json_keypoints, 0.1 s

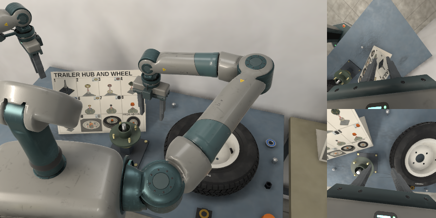R 513 -165 242, 1 1 -100, -30 -96 -1, 73. L 637 317 323, -1 0 -100, 74 67 -1, 37. Base. Camera -266 -266 1086, 69 5 -72, 8 -100 1
{"right": {"points": [512.2, -166.0, 362.1, 526.5, -120.8, 242.5, 499.0, -209.6, 241.8]}, "left": {"points": [637.9, 316.9, 442.7, 657.9, 335.8, 322.5, 616.0, 297.7, 322.9]}, "base": [0.0, 0.0, 0.000]}

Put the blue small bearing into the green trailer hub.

{"right": {"points": [522.6, -236.7, 362.3, 537.8, -193.0, 242.3, 507.2, -280.7, 242.4]}, "left": {"points": [637.9, 317.0, 442.6, 657.9, 335.8, 322.4, 616.0, 297.7, 322.8]}, "base": [0.0, 0.1, 0.000]}
